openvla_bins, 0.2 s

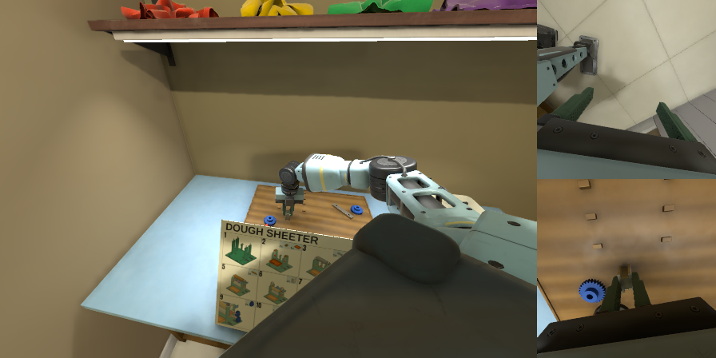R 84 144 779, 1 81 59, 100 2 -4, 19. L -255 997 375, 1 81 59, -83 33 -44, 110. Base. Camera 1443, 0 -81 -59

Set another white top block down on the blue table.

131 117 121 128 127 127 31 128 128 128 128 128 128 255 128 128 128
